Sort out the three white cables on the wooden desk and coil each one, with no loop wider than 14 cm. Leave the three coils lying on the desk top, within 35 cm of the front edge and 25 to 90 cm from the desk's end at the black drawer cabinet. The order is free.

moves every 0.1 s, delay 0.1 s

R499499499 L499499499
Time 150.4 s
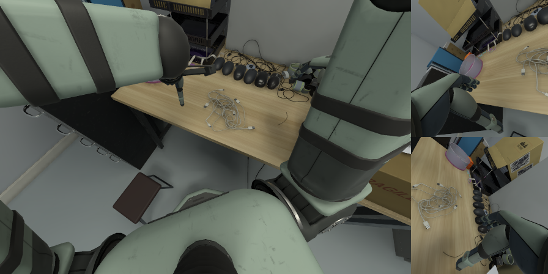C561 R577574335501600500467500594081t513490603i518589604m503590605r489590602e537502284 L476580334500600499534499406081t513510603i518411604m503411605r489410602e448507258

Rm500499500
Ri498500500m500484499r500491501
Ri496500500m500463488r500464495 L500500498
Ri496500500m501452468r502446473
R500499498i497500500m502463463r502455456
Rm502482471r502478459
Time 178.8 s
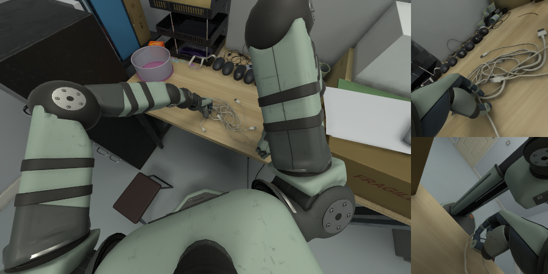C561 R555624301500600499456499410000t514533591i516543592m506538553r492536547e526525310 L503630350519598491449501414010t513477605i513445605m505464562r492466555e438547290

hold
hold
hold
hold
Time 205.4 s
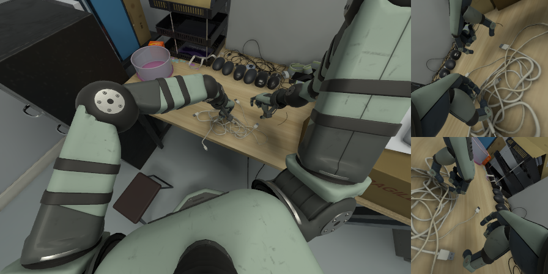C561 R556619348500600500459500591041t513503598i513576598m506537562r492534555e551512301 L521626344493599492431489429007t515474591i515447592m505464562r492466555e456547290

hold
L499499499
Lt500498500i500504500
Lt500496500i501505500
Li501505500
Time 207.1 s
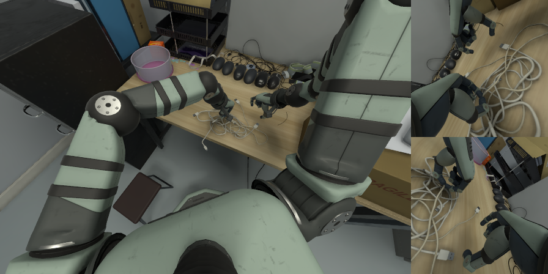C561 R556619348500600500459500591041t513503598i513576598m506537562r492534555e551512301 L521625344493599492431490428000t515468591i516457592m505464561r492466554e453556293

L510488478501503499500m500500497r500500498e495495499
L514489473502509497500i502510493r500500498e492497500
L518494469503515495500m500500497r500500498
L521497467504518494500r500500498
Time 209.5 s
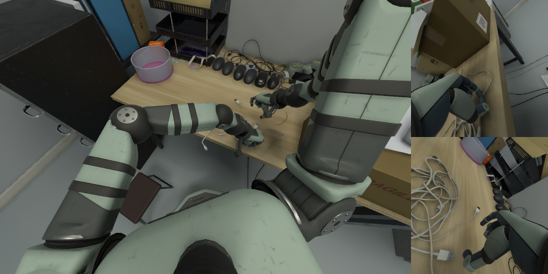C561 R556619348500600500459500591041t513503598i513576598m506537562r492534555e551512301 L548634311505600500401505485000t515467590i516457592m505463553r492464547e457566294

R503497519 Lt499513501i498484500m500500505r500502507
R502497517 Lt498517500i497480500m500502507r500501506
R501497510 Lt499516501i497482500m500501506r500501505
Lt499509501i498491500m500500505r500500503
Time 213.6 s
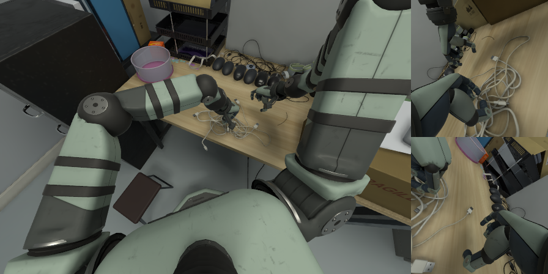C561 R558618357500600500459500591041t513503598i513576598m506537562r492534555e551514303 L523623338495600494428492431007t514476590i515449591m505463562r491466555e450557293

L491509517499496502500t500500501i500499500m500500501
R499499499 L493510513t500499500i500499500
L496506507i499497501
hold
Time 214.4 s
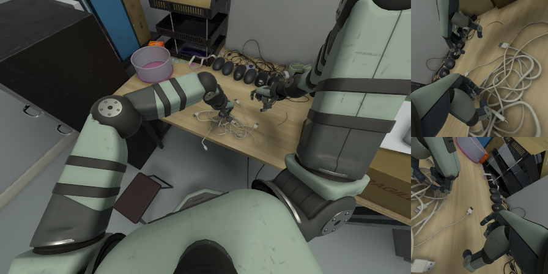C561 R558618357500600500459500591041t513503598i513576598m506537562r492534555e551514303 L521627344493599493431490429005t515473590i515448592m505464563r492466556e452558293

Ri500500501
Rt500497503i499504504
Rt502492506i500508506
Rt502489505i500511504
Rt501490503i501508502
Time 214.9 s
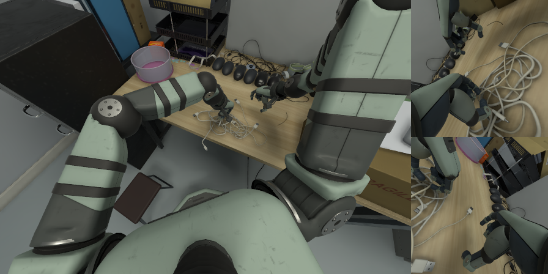C561 R558618357500600500459500591050t514498602i512583603m506537562r492534555e551514303 L521627344493599493431490429005t515473590i515448592m505464563r492466556e452558293

Rt500495501
Rt498498500
Rt499499500
hold
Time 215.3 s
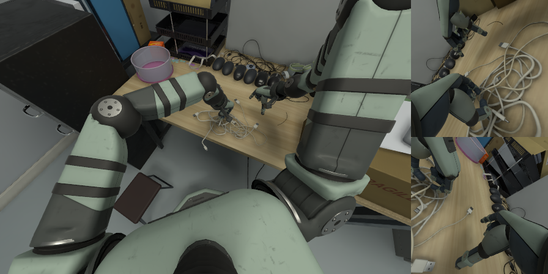C561 R558618357500600500459500591060t513490603i513589604m506537562r492534555e551514303 L521627344493599493431490429005t515473590i515448592m505464563r492466556e452558293

R499497495500493500500t500503501i500497501 L500493497
R499492488500481500500t500507501i500494501 L500481494
R500489483501472500500t500510501i500491501 L501476489499499498500
R500488481501468500500t500511500i500490500 L503481484498496493500e484498500
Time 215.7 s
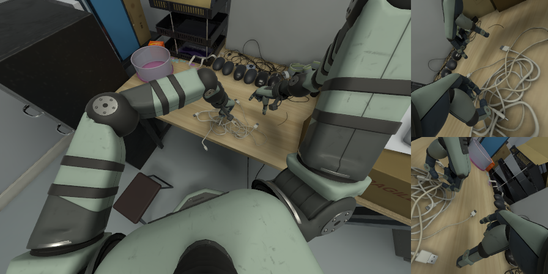C561 R558616353500600500444500583054t513494605i513584605m506537562r492534555e554513302 L521622343493600493431490428005t515473590i515448592m505464563r492466556e452556292

R499489481500468500500t500511500i500490500 L503489481498494489500e477507502
R499489482500468500500t500511500i500489500 L503496479498493487500e474513502
R499489481500468500500t500511500i500489500 L505499476498493487500e474516501
R499489480500468500500t500512500i500489500 L506500474497493486500
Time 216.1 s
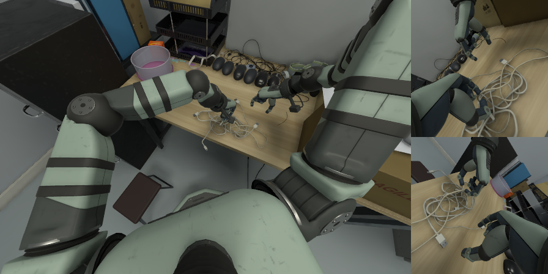C561 R557611345500600500409500542032t513509605i513569605m506537562r492534555e561513301 L524618333512599490438500422005t515473590i515448592m505464563r492466556e440559293

R496491478501468500500t500507500i500493500 L506500475497493486500
R493494474502469500500t500498500i499500500 L505501475498493486500
R489496470503469501500t500498500i500499500 L504501480498494489500
R486499466504469501500t500502500i500498500e481500504 L502500490
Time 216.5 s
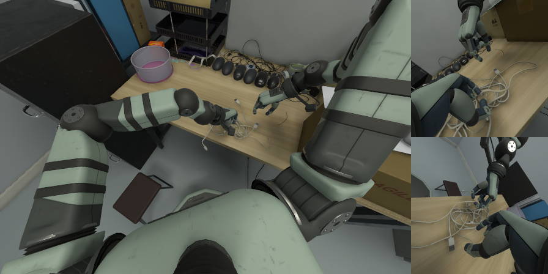C561 R555609335499600503400499496026t513513605i513564605m506537562r492534555e559513301 L527618324532594488446508416005t515473590i515448592m505464563r492466556e431566292

R485501463504469501500t500511498i501489498e474499503
R483501462504469502500t500501500i500499500e471499501 L500499499
R482501462505469502500t500501500i499500500
R483501462505468502500i499504501
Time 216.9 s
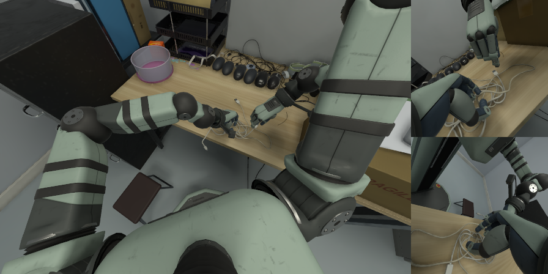C561 R548609319494599508413499452019t513517604i513560605m506537562r492534555e546512301 L527618323533594488447508416005t515473590i515448592m505464563r492466556e431566292

R487500471504475501500
R493500485
hold
R501500499500500500500
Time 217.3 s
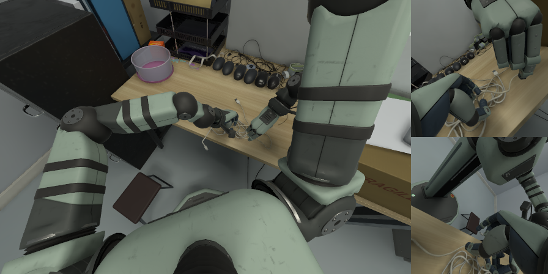C561 R544609312491599510425500433020t513517604i512561605m506537562r492534555e538511299 L527618323533594488447508416005t515473590i515448592m505464563r492466556e432566293

hold
R499499499500500500500
hold
hold
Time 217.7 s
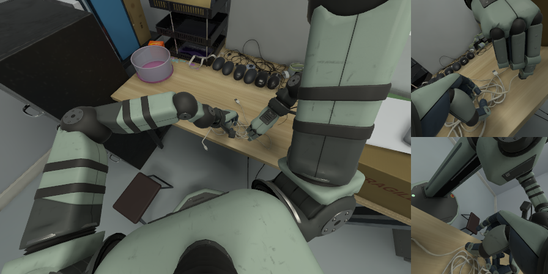C561 R544609312491599510426500433020t513517604i512561605m506537562r492534555e538511299 L527618323533594488447508416005t515473590i515448592m505464563r492466556e432566293

R514509495496490496500 L504504495501497499500t500502500i500498500
R527520492492480491500 L508508491502494498500t499505501i499495500
R523527493492478491500 L509510490502493497500t499508501i499492500
R512528495495482493500 L508511491502493497500t499510501i499490500
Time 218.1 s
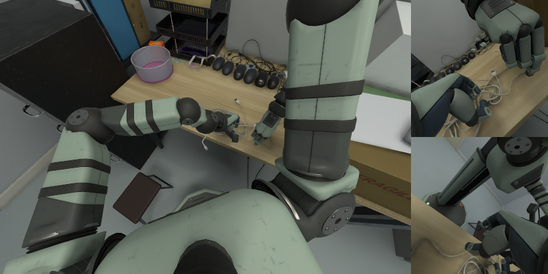C561 R552616310498600500442499419020t513517604i512561605m506537562r492534555e533519307 L530621321536593492453511412011t514477591i514444592m505464563r492466556e433569293

R505518496498489495500 L509510490502493497500t499510501i499490500
L510509489502494498500t499508500
L509510489502493498500e511513501
R500499498 L509509490502494498500t500502499
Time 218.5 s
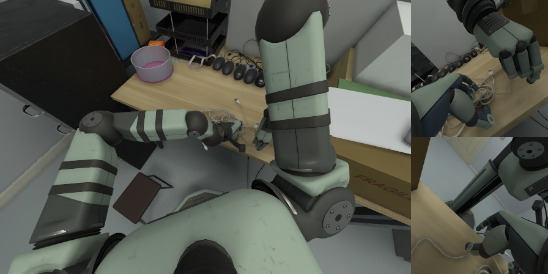C561 R554621309503600498450500413020t513517604i512561605m506537562r492534555e529523310 L534625317540592498462515409026t513487591i513434592m505464563r492466556e438573294

R499500499 L505506494501496498500
hold
hold
hold
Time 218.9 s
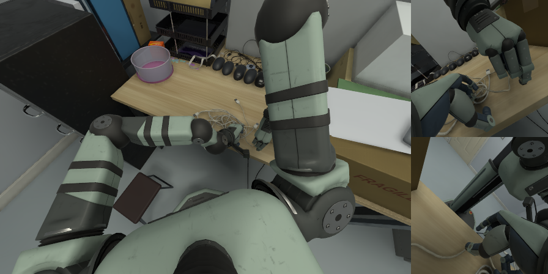C561 R554622309503600498450500413020t513517604i512561605m506537562r492534555e529524310 L536627316541591501466516407027t513488591i513434592m505464563r492466556e439575294

hold
hold
hold
hold
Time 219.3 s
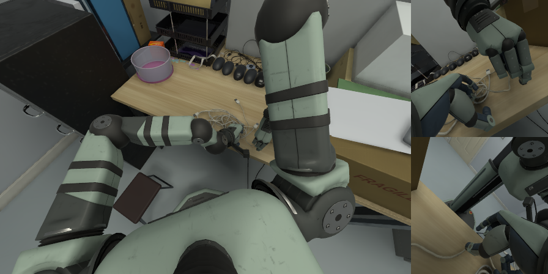C561 R554622309503600498450500413020t513517604i512561605m506537562r492534555e529523310 L536627316541591501466516407027t513488591i513434592m505464563r492466556e439575294

hold
R499504503494500503500
R497510507489501506500
R498513507491501505500
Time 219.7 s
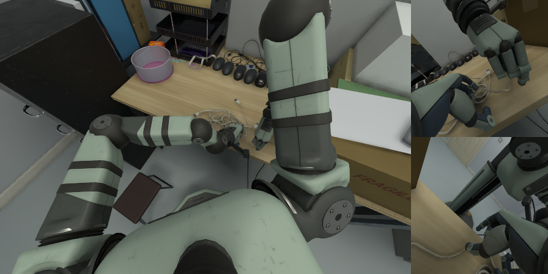C561 R553624311498600490450491414020t513517604i512561605m506537562r492534555e535527314 L536627316541591501466516407027t513488591i513434592m505464563r492466556e440575294

R498511503495500503500
R498509499
R498508499
R499505499
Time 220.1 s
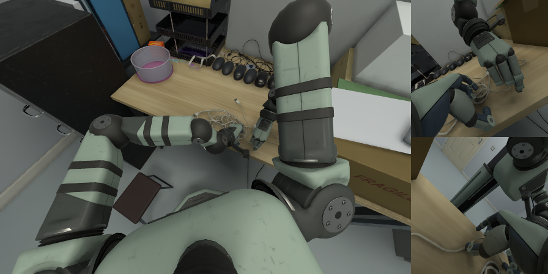C561 R553628311496599486450486415020t513517604i512561605m506537562r492534555e538531318 L535627316541591501466516407027t513488591i513434592m505464563r492466556e439575294

R500502499t499500500 L500498498501499500500
L497491496503497499500
L495483493506495498500
L492480492507494498500
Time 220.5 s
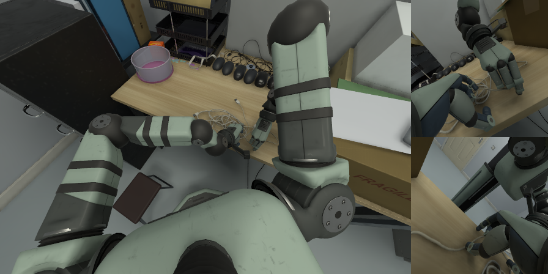C561 R553628311496599486450486415019t513518604i512561605m506537562r492534555e538531318 L534624315542590506470521407027t513488591i513434592m505464563r492466556e439573294

L492479492506493498500
L491479493505494498500
L490479494504495498500
Rt499499501 L489480495504495499500e504480498
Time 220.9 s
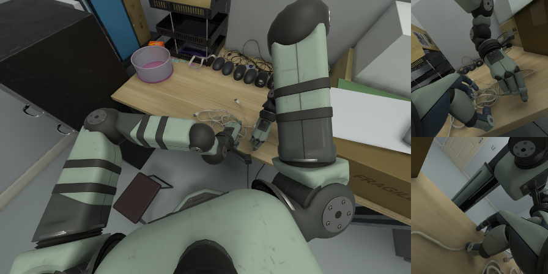C561 R553628312496599486450486415019t513518604i512561605m506537562r492534555e538531318 L531616313544588516478528407027t513488591i513434592m505464563r492466556e441570294

Rt499498501 L490481495504495499500e507474498
L494488496e504481498
hold
hold
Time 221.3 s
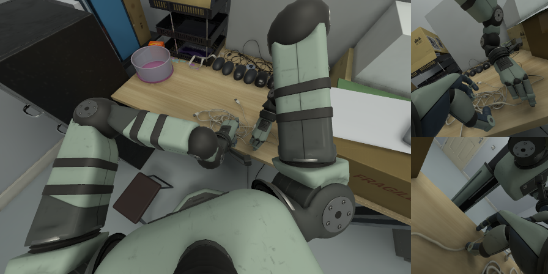C561 R553628312496599486450486415019t512518605i512561605m506537562r492534555e538531318 L528610312544587522483532407027t513488591i513434592m505464563r492466556e443560294

Rt499498500
hold
hold
hold
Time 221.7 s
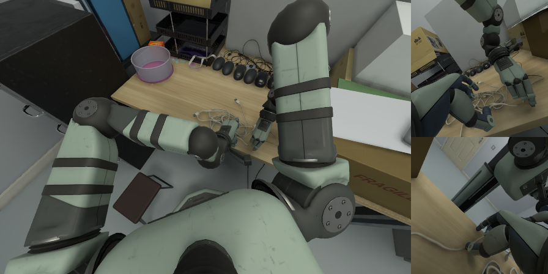C561 R553628312496599486450486415019t513518605i512561605m506537562r492534555e538531318 L528610312544587522483532407027t513488591i513434592m505464563r492466556e443560294

Rt499497500 L500500498
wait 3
Lt500500501i500499501
Lt501504506i499494507
Lt501511512i499486512
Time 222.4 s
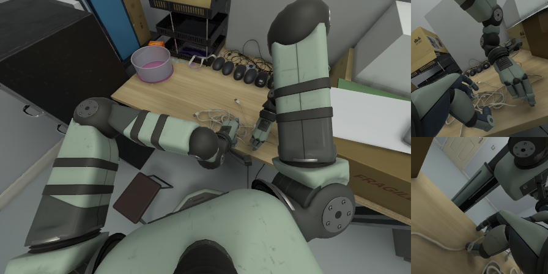C561 R553628312496599486450486415019t513517604i512561605m506537562r492534555e538531318 L528610312544587522483532407027t513488591i513433592m505464563r492466556e443560294

Lt500518512i499482511
Lt500519507i500486506
Li501494501
Rt499497501 Lt499506499i501497499
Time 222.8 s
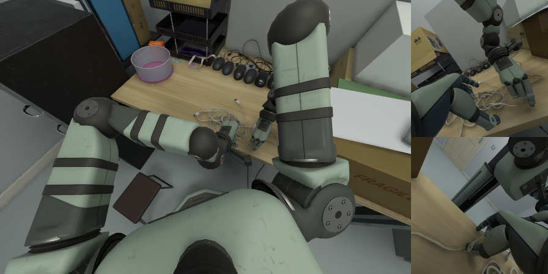C561 R553628312496599486450486415019t513517604i512561605m506537562r492534555e538531318 L528610312544587522483532407057t514507604i512413604m505464563r492466556e443560294

hold
hold
hold
hold
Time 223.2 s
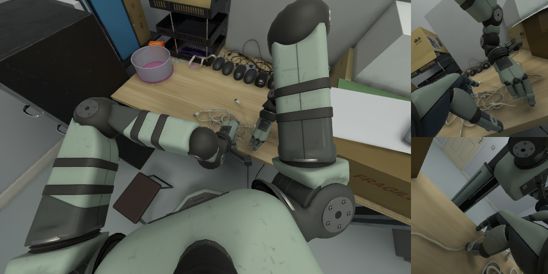C561 R553628312496599486450486415019t513517605i512561605m506537562r492534555e538531318 L528610312544587522483532407059t513510603i513414605m505464563r492466556e443560294

Rt499496500
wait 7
R500489501t499494500i500502500 L496501510497504504500t500493502i500503501
R501478503500502500500t499490500i500506500 L493502522495508507500t500489502i500506501
R501477507501510499500t500491500i500509500 L491501527494511508500t500486501i500509500
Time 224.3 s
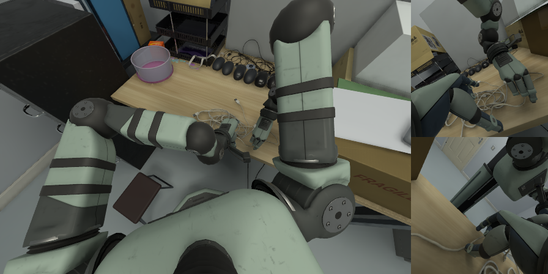C561 R553624312496599486449486415025t512512604i512563605m506537562r492534555e539527315 L526611316540590516476527407053t513506604i513416606m505464563r492466556e437561293

R501482511502519498500t500495500 L492501526494511508500t500487500i500510500
R503488514503524498500t501499500 L493501525494511508500t500490499i500510499
R503491516504526497500 L494502524495511508500t500491500i500510500e495501499
R502492518504527497500 L494503521496509506500t500490500i500511500e498504500
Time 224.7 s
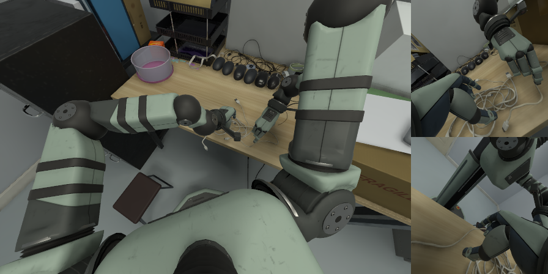C561 R554619317495599491428490432034t512508604i512570605m506537562r492534555e548522312 L524612326532595503461516409035t513493604i513428605m505464563r492466556e433561292

R501492518503527497500 L495505517498506505500t500489500i500511500
R502493517503527497500 L497506514499504505500t500490500i500512500
R503494517503527497500 L498506512499504505500t500491500i500512500
R502494516503527497500 L498506512499505504500t500491500i500505500
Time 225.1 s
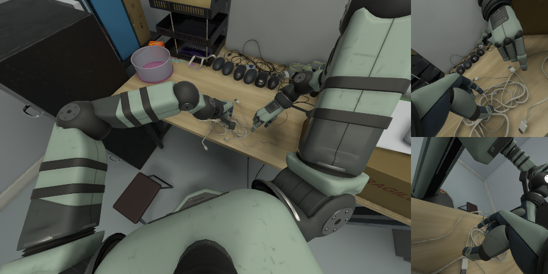C561 R555616326498600497406497466033t512508604i512570605m506537562r492534555e557518307 L522615333524597497452510413017t513481604i513441605m505464563r492466556e434562292

R501496515502526498500 L498506512499505504500t500497500i500505500
R500497515502526499500 L498506512499504505500t500496500i500503500
R501499514501527499500 L499506512499504505500t500499499i500503499
R501500513500527500500 L499506511499504505500t500489497i501512496m500500498r500500498
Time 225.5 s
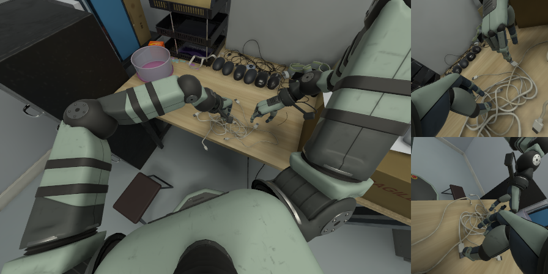C561 R556615334500600500400500510033t512508604i512570605m506537562r492534555e562514302 L521618339516599494444503417007t513475604i513447605m505464563r492466556e439561293

R500500512500527500500 L499506510499504504500t500498500i500501500m500500499r500501500
R500500513500527500500e495497497 L498505507t500495499i501505499r500500499
R500500512500527499500 L499505503500501501500t501491497i502508497m500500498r500500498
R500500512500527499500 L499505501t500501500i500499500m500500501r500500501
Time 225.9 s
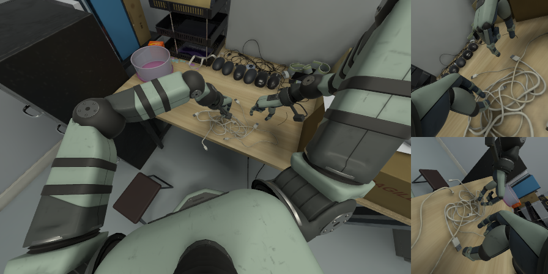C561 R556615339500600499413500549033t512508604i512570605m506537562r492534555e560512300 L521621343511599492441500419000t513469603i514454603m505464561r492466554e442561293

R500499512501527500500 L499504501t499505502i498494502
R500500512501527500500 L500504500r500500502
R500500513500527500500 L500505500
R500501513500527500500 L499505500t500501500i500498500
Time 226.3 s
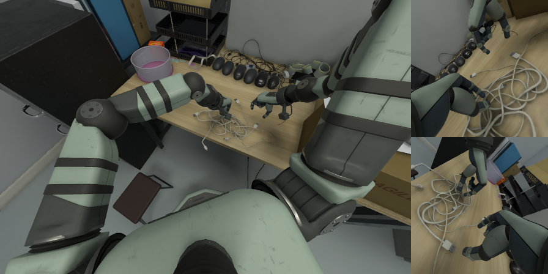C561 R556615345500600500435500576033t512508604i512570605m506537562r492534555e557511299 L521622343511599492441500419004t513473605i513449605m505463563r492466556e443562294

R500501511500525500500 L499504500
R500500507501516499500 L499502500
L500500499
hold
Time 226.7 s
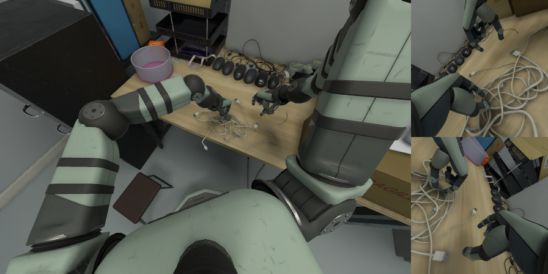C561 R557616349500600501460500592033t512508604i512570605m506537562r492534555e550510299 L521624344511599492441500419005t513473604i513448605m505463563r492466556e443563294

hold
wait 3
R499499498 L499498499
hold
L499499499
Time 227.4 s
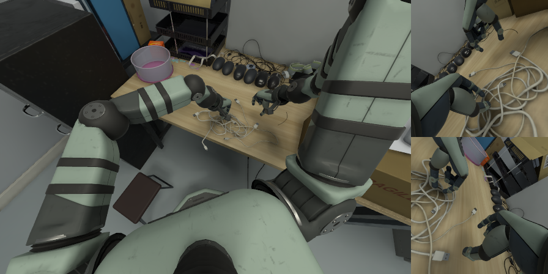C561 R556616349500600501459500591033t512508604i512570605m506537562r492534555e550510298 L521624344511599492441500419005t513473604i513448605m505463563r492466556e443563294

hold
R499499499
L499502499
L499505500
L500508500
L501509500
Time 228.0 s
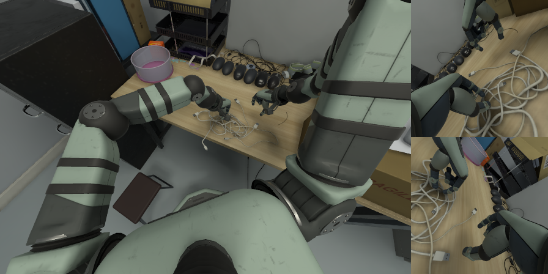C561 R556616349500600501459499591033t512508604i512570605m506537562r492534555e549510298 L521625344511599492441500419005t513473604i513448605m505463563r492466556e443564294

L500510500
L500509500
L500507500
hold
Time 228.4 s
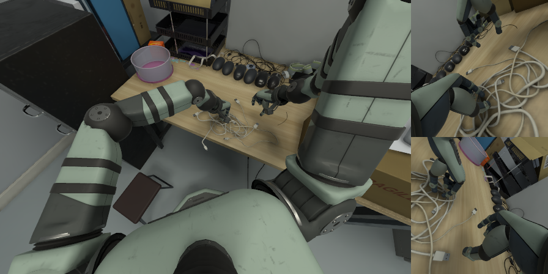C561 R556616349500600501459499591033t512508604i512570605m506537562r492534555e549510299 L521629345511599492441500419005t512473604i513448605m505463563r492466556e444566294

hold
hold
L501503498
L503503498
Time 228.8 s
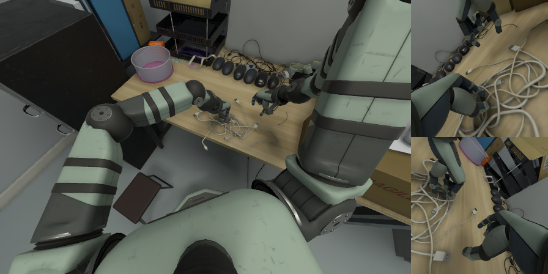C561 R556616349500600501459499591033t512508604i512570605m506537562r492534555e550510299 L521629345511599492441500419005t512473604i513449605m505463563r492466556e444566294

hold
hold
Lt503499500
Lt503498500
Lt503497500
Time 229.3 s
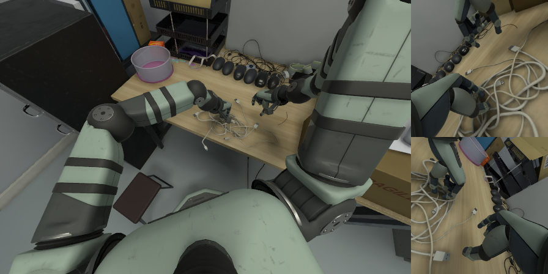C561 R556616349500600501459499591033t512508604i512570605m506537562r492534555e550510299 L522629345511599492441500419006t511475604i513449605m505463563r492466556e445566294

Lt502495500i500503500
hold
Lt502499500i500504500
Li500504501
hold
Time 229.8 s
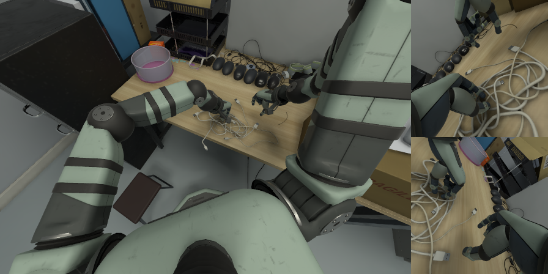C561 R556616349500600501459499591033t512508604i512570605m506537562r492534555e550510299 L522629345511599492441500419004t511474605i513452606m505463563r492466556e445566294

Li501505500
Li501508498
Li501507498
Lt503493499i501506498
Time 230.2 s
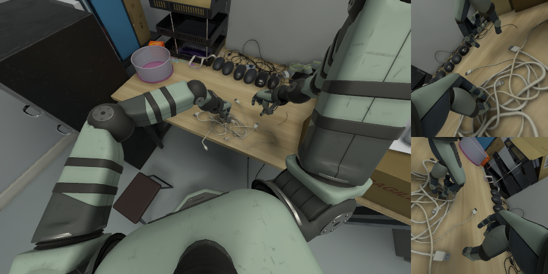C561 R556616349500600501459499591033t512508604i512570605m506537562r492534555e550510299 L522629345511599492441500419001t510475605i514459605m505463563r492466556e445566294

Lt504482495i503514494m500500498r500500498
Lt502498500i500501500m501500500r500500499
Lt502492498i500502499
Lt504480494i503514493m500500498r500500499
